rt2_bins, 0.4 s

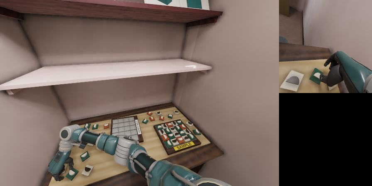R 541 126 73, 0 1 -100, -52 85 1, 17, tips 15 24 124, 15 70 126, 6 44 75, -10 40 66, -21 39 59. Base. Camera 128 -55 692, 70 -52 -49, -60 -80 0

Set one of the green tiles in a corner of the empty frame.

0 130 126 123 128 127 127 209 128 128 128 128 128 128 128 128 128 128 128 128 128 128 128 128 128 128
